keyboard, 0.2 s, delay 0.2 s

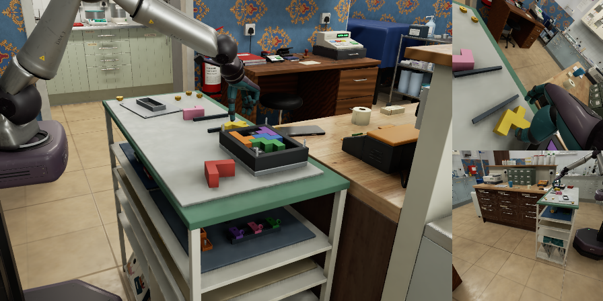R 47 360 1121, 0 100 0, 57 0 82, 60, tips 15 9 124, 23 84 125, 6 84 125, -10 41 66, -22 39 60. Base. Camera 1294, 1 40 92, 100 -2 0

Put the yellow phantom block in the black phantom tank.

> f12
